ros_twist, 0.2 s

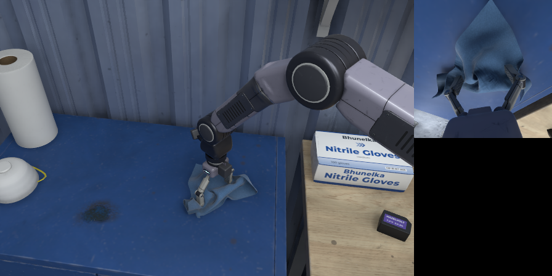R 537 86 8, 0 0 -100, 16 -99 0, 82. Camera 99 439 680, 59 -45 -67, -59 -80 1

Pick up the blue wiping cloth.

twist: {linear: {x: 0.002, y: 0.001, z: 0.003}, angular: {x: 0.00, y: -0.04, z: 0.02}}
gripper: {position: 0.073}
